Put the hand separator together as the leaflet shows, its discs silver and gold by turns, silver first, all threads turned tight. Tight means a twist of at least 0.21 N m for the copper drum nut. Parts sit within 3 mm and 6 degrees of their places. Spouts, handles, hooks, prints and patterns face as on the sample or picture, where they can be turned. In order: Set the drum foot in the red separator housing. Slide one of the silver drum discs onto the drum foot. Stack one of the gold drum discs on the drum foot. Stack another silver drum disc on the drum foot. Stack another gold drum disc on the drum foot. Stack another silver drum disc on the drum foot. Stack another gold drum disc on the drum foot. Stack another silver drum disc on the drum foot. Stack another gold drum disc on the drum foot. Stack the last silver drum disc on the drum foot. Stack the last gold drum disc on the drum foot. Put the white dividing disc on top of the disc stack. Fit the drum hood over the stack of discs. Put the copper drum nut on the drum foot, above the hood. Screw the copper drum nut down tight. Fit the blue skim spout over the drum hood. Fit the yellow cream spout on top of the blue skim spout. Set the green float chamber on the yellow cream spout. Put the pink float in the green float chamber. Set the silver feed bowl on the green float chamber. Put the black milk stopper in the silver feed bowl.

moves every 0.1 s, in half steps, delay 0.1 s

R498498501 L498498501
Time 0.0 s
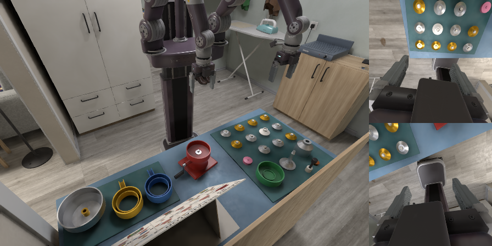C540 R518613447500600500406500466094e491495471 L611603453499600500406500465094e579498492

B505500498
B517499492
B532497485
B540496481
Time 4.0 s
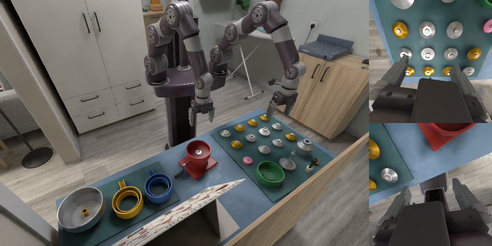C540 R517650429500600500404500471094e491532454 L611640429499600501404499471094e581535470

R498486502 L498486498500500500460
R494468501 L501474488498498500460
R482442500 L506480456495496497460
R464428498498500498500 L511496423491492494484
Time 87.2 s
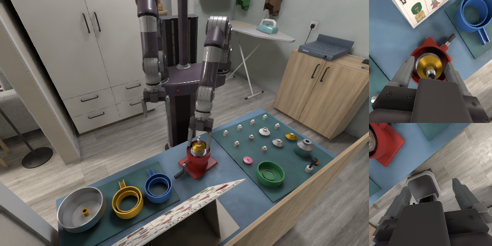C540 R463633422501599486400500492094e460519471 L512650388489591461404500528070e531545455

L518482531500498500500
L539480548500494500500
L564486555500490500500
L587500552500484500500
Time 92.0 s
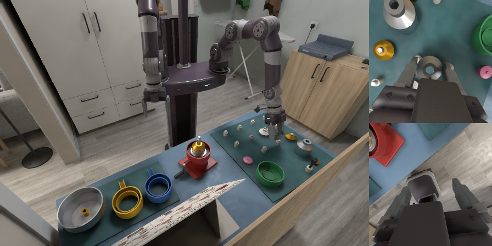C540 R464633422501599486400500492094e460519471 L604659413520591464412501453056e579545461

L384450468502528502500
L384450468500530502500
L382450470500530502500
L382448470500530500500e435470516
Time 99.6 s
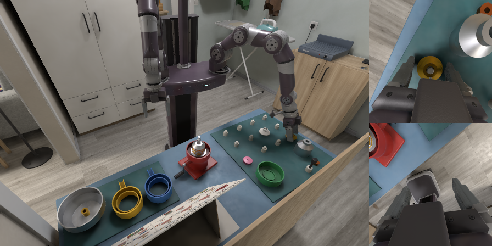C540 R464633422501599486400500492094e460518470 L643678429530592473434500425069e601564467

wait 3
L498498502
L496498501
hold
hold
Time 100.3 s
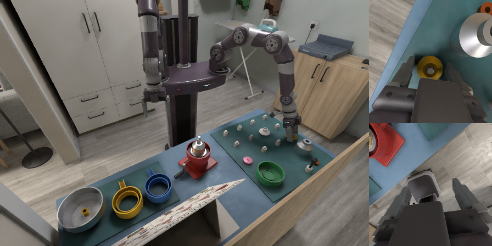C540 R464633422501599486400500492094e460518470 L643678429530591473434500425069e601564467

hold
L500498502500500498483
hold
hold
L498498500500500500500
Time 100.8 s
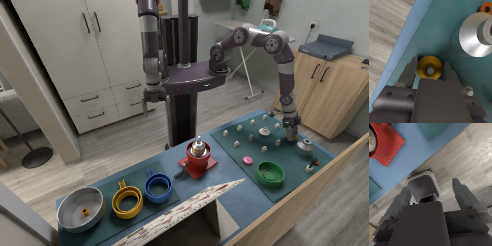C540 R464633422501599486400500492094e460518470 L643678429531591473434500425056e601564467

L498490500
L500478500
L492456498500502500500
L475434494500506500500
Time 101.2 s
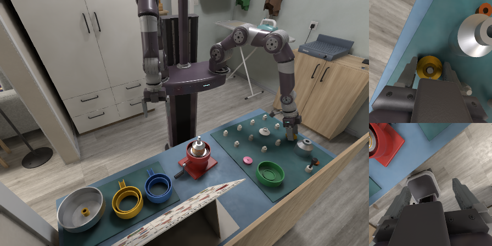C540 R464633422501599486400500492094e460518470 L643674429530591473433500426056e600560468

L448428486500512500500
L415442475500518500500
L395454466500522500500
L387458463500526500500
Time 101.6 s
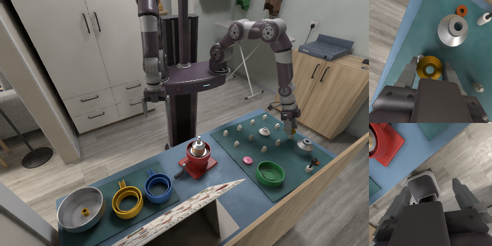C540 R464633422501599486400500492094e460518470 L628661425528591469425501434056e590548468

L385460462500528502500
L384460462500528502500
L384458460500528502500
Re500500498 L382458459500530502500e428474513
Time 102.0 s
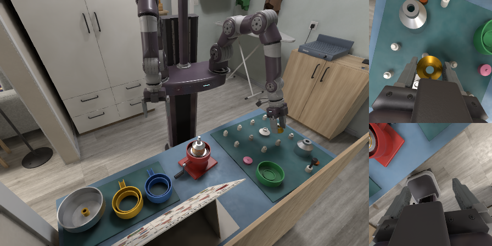C540 R464633422501599486400500492094e460518470 L609654419522591465415500447056e576540467

Re501500496 L382458461502530500500e429480517
Re500500498 L379458463502532500500e433480516
L379456463500532500500
L379460463500530502500
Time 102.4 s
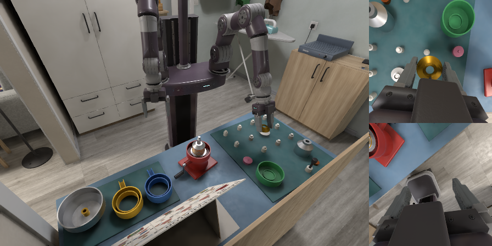C540 R464633422501599486400500492094e460518470 L586646411514591462406501467056e563535471

L381460465500530502500
L381460465500532502500
L383460466500532500500
L383462466500530502500
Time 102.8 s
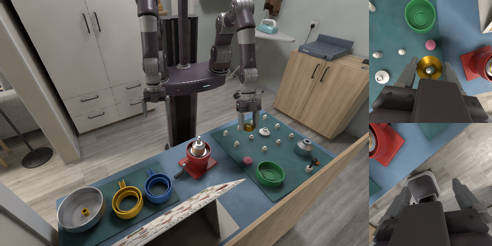C540 R463633422501599486400500492094e460518470 L560637403505591460400501490056e553532471

L382466468500530502500
L380472467500530502500
L381482465500528502500
L381494465500528502500
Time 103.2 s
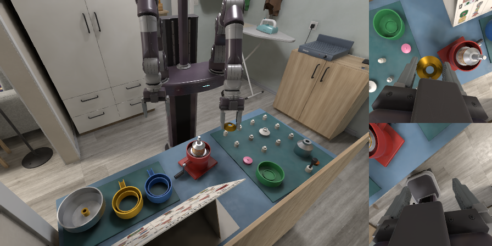C540 R463633422501599486400500492094e460518470 L540632396498591459400501508056e544531470

L386504469500526502500
L394512470500524502500
L413514477500518502500
L440514485498512502500
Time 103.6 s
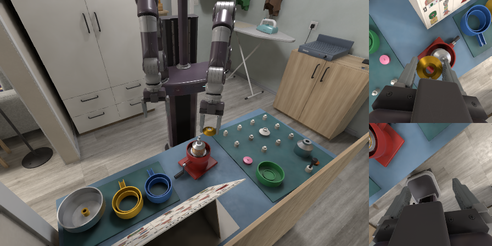C540 R463633422501599486400500492094e460518470 L516634389490592461403500526056e535537464

L467508493498506502500
hold
L498498502
hold
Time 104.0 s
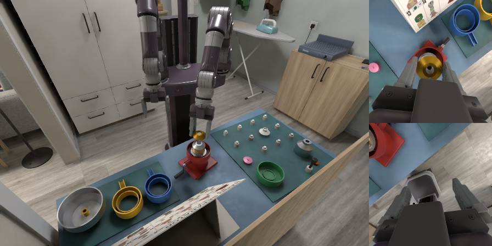C540 R463633422501599486400500492094e460518470 L511635388489591461404500528056e533538462

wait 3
L502498502
L503498503
hold
L502498502
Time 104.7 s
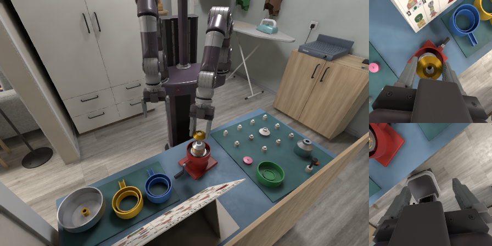C540 R463633422501599486400500492094e460518470 L511635388488591461404500528056e534538462

hold
L500500502
L500508502
L498522502
L498542502
L500556502
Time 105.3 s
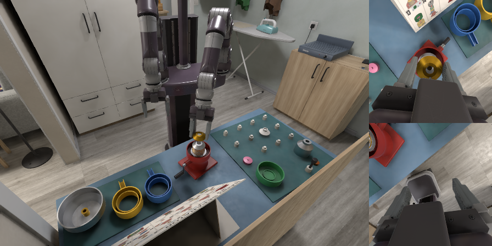C540 R463633422501599486400500492094e460518470 L511638388489591461404500528056e533541460

L502550502
L502532502
L502514502
hold
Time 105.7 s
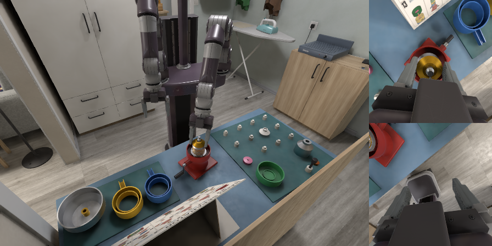C540 R463633422501599486400500492094e460518470 L511648388489591461404500528056e532546457

hold
hold
L500498502500502500514
hold
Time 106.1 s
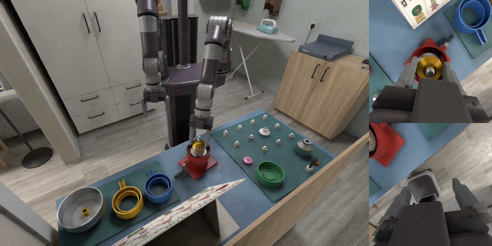C540 R463633422501599486400500492094e460518470 L511648388488591461404500529070e532546457

L502498502500500500500
hold
L504496509
L507492522
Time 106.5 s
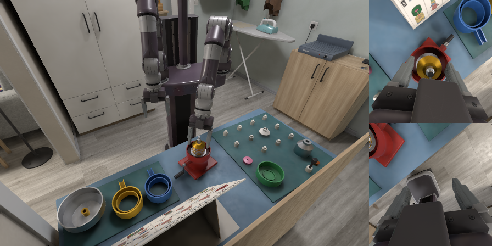C540 R463633422501599486400500492094e460518470 L511648389488591461404500529070e532545458

L520488541500498500500
L537484564500496500500
L559488577500492500500
L581496577500486500500
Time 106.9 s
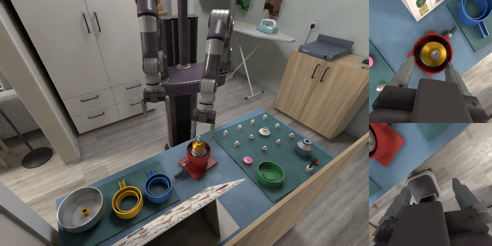C540 R463633422501599486400500492094e460518470 L520645401490591460403500525070e536538465

L598508567500480500500
L609518555502474500500e544484512
Re500500500 L615524546502470500500e546490496
L620526543502470498500
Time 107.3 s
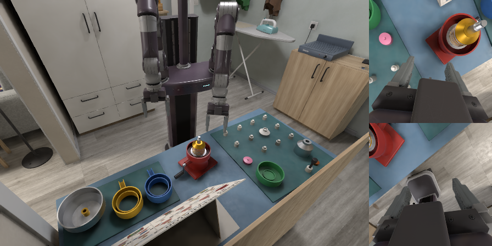C540 R463633422501599486400500492094e460518469 L541649412497591459400499507070e544534468

L623528544500468498500
L623524544500466498500
L621524547500464498500
L619524547500462498500
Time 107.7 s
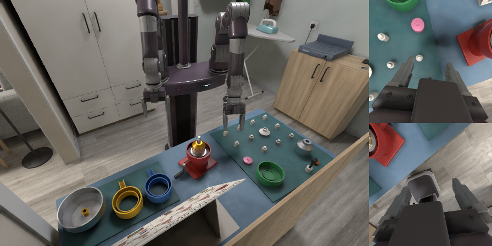C540 R463633422501599486400500492094e460518470 L562654420505591460401500486070e555536468

L619526547500462498500
L619526547500460498500
L619526547500460498500
L619524547500460498500
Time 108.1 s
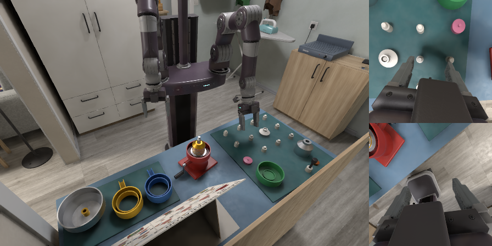C540 R464633422501599486400500492094e460518470 L588660430517591463409500457070e568540469

L615528546500462498500
L611532545500464498500
L588546538500472498500
L556562525500482498500
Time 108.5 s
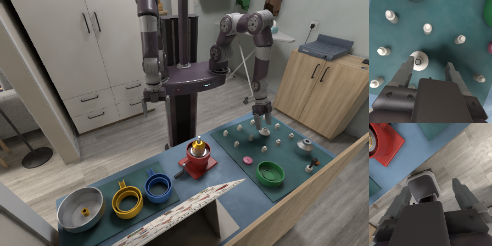C540 R464633422501599486400500492094e460518470 L606666437524592467420499440070e582546471

L526564512500490498500
L509552506
L502532502
L500512502
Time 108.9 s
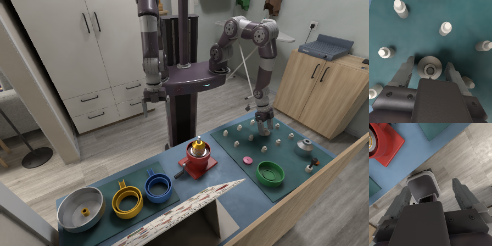C540 R464633422501599486400500492094e460518470 L610677439526592469422500437070e587556467

hold
hold
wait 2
L498498500
hold
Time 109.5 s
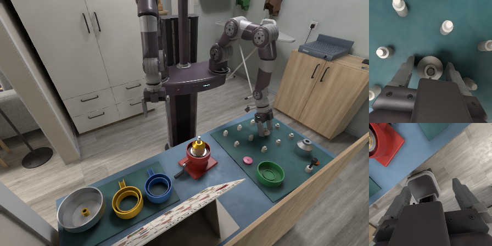C540 R464633422501599486400500492094e460518470 L610678439526591469423500437070e586556467

hold
hold
L500498502500500500483
hold
hold
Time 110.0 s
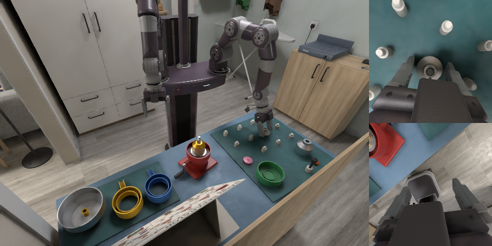C540 R464633422501599486400500492094e460518470 L610677439526591469423500437056e586556467

hold
L498490502
L498478502498500500497
L490458498498502500500
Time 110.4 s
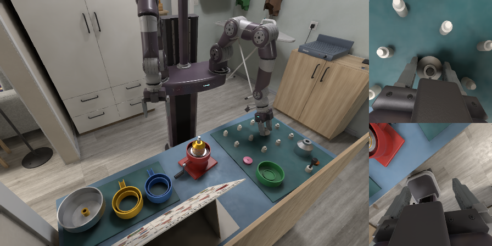C540 R464633422501599486400500492094e460518470 L610676439526591468423500437056e586555468

L479434491500508500500
L454426477500516500500
L426434463500524500500
L406446452500530500500
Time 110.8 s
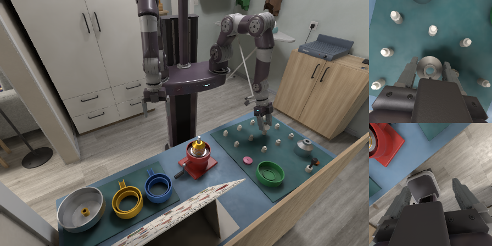C540 R464633422501599486400500492094e460518470 L601663434523591466417500445056e577543470

L399448447500534500500
L397450446502536502500
L399450449500534502500
L398450451500534502500
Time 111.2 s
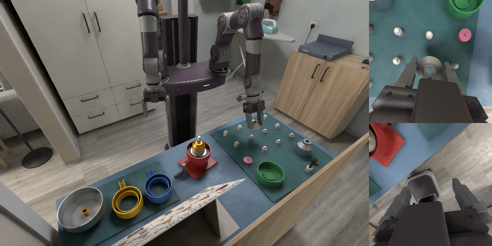C540 R464633422501599486400500492094e460518470 L579651422514591461405501469056e564535471

L396448450500534502500
L397450448500532502500
L398452451500530502500
Re500500502 L398452451500528500500e456480496
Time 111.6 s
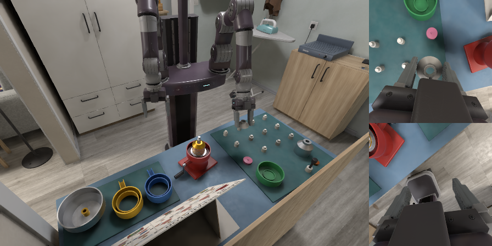C540 R463633422501599486400500492094e460518470 L560641412504591460401500490056e554530473

L394452450500528500500e456484496
L392456449500528500500e457492492
L388464451500528502500e457500488
L389472449500526502500e458508478
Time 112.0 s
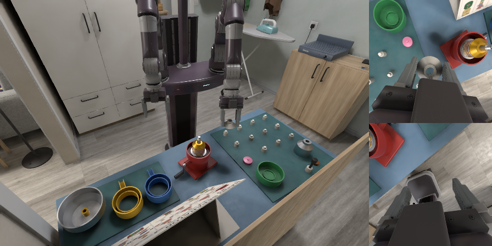C540 R463633422501599486400500492094e460518470 L538633401497592460400501509056e546528471

L389486447500526502500e457520470
L393498447500524502500e457528464
L400508451500520502500e457534462
L415512461498516502500e461534465
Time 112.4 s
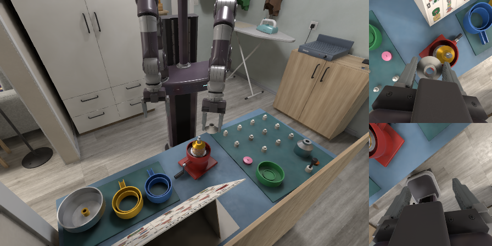C540 R463633422501599486400500492094e460518470 L518633391491592461403501524056e537533465

L439514472498512502500e471528475
L465508484498508502500e483518484
L485504495e493508492
Le498502498
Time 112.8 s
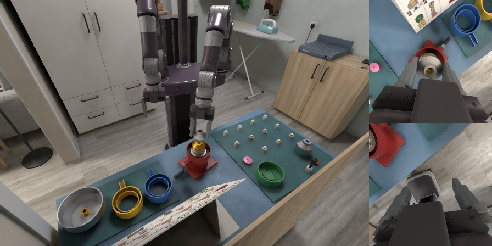C540 R463633422501599486400500492094e460518470 L511635387489591461404500528056e533537461

hold
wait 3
L503498503
hold
hold
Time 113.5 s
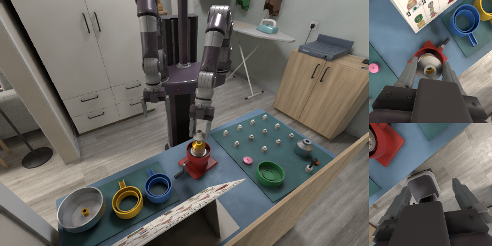C540 R463633422501599486400500492094e460518470 L511635387489591461404500528056e533537461

hold
L500508502
L499520504
L499538504
L500550502
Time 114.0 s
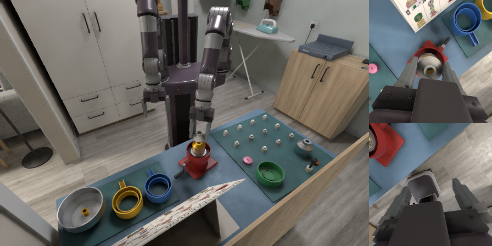C540 R463633422501599486400500492094e460518470 L511641388489591461404500528056e532539459

L500544502
L502530502
L502514502
hold
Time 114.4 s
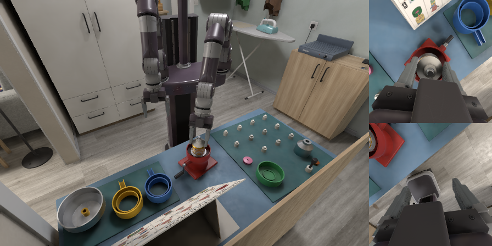C540 R463633422501599486400500492094e460518470 L511647388489591461404500528056e532544456

hold
hold
hold
hold
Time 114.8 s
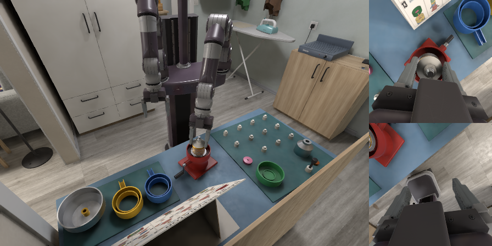C540 R463633422501599486400500492094e460518470 L511647388489591461404500528056e532544456

hold
L502498502500500500514
hold
hold
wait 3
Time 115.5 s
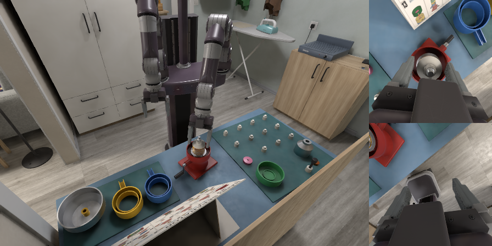C540 R463633422501599486400500492094e460518470 L511647388489591461404500528070e532544456

L502494509
L506492520
L518486537
L538480558500496500500
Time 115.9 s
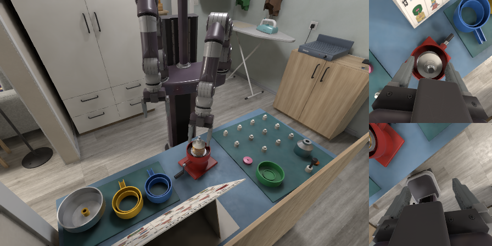C540 R463633422501599486400500492094e460518470 L514645393489591461404500528070e533541459

L564480563500490500500
L589486553500482500500
L605494534500476500500
L615502517500472500500
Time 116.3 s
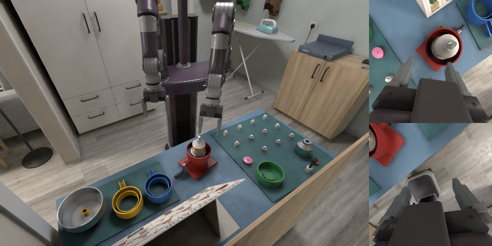C540 R463633422501599486400500492094e460518470 L529643401493591459402500517070e540534466

L621506507500470500500
L624508503500470500500
L627506502500470500500
L627506502500468500500
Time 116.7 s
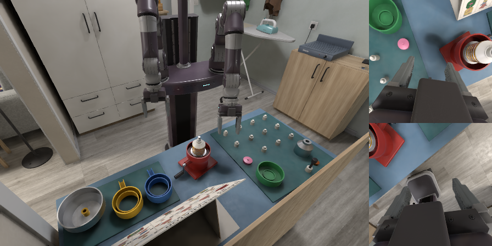C540 R463633422501599486400500492094e460518470 L552644402501591458400500497070e550534465

L629506502500470500500
L628506504498470498500
L628506504498470498500
L628508504498470498500
